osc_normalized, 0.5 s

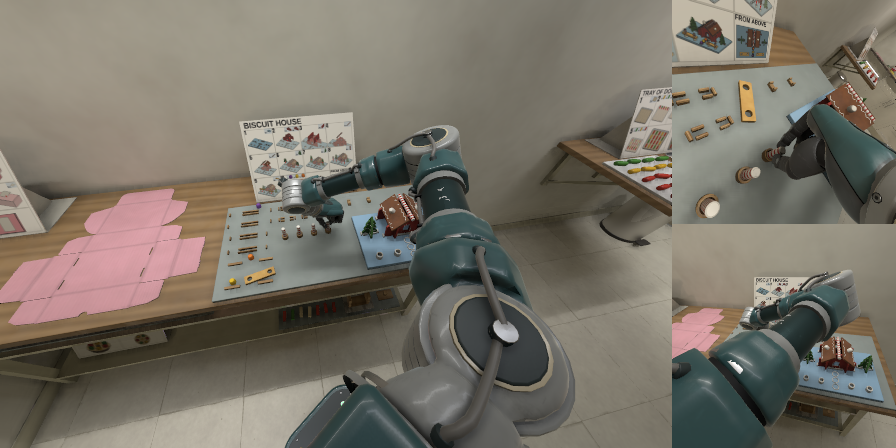R 497 -382 58, 0 -3 -100, -5 -100 3, 1, tips 15 33 125, 16 56 126, 7 44 69, -9 40 61, -21 39 55. Base. Head -43 49. Camera 111 -58 630, 48 -45 -75, -68 -73 0

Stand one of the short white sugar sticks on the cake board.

[-0.044, -0.027, 0.388, 0.000, 0.000, 0.000, 1.00, 0.000, 0.000, 0.000, 0.000, 0.000, 0.000, 0.000, 0.000, -0.014, -0.004, 0.011, -0.010, -0.004, 0.008, -0.013, 0.000, 0.000, 0.000, 0.000, 0.000]
